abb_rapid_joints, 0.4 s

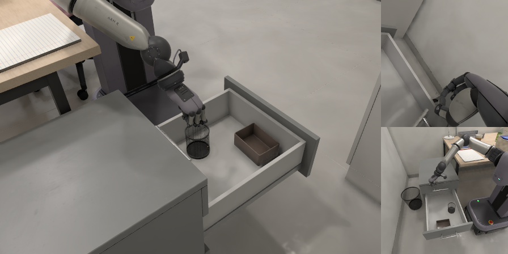R joints 118 36 37 88 -95 -28 50, 610 -161 615, 0 0 -100, 99 16 0, 0, tips 14 32 90, 16 44 91, 6 38 54, -8 35 49. Torso joints 470. Camera 1141 -521 1213, -61 40 -69, 59 80 -6
MoveAbsJ [118.0,35.9,37.4,88.4,-95.1,-28.2,49.8], vmax, fine, tool0;
g_MoveTo 0.0;
Set_thumb [14.4,32.3,90.0];
Set_index [16.2,44.3,91.3];
Set_middle [5.6,37.8,54.0];
Set_ring [-8.2,34.7,48.6];
Set_torso [469.9];

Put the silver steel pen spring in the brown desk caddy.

MoveAbsJ [109.9,22.5,40.7,86.3,-106.7,-26.0,64.5], vmax, fine, tool0;
Set_thumb [14.6,35.1,88.7];
Set_index [16.8,40.6,89.2];
Set_middle [5.6,37.8,53.9];
Set_ring [-8.2,34.8,48.5];
